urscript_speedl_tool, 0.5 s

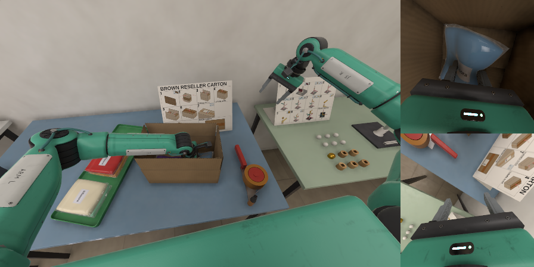R 315 384 562, -28 95 13, -78 -30 55, 80. L -15 660 388, 26 95 18, -1 19 -98, 44. Base. Head -11 49. Camera 698, 0 75 66, 100 0 0

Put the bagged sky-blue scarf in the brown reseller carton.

speedl(in_tool([0.000, 0.000, 0.000, 0.00, 0.00, 0.00]), a=5) # right
rq_move(70) # right
speedl(in_tool([0.002, 0.006, -0.003, -0.20, 0.00, -0.05]), a=5) # left
rq_move(22) # left
set_base([0.000, 0.000, 0.000])
set_head([0.00, 0.00])
